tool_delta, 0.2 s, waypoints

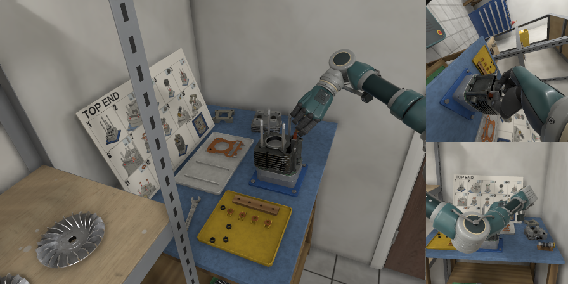R 197 494 728, -53 84 10, -41 -15 -90, 0, tips 18 36 106, 20 53 108, 6 44 66, -10 42 59, -22 41 54. Base. Camera 1443, -6 57 82, 99 10 0

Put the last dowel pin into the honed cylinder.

R502499503500500500501t501503499i500498499m500500500r500499500l501499501 B500500500
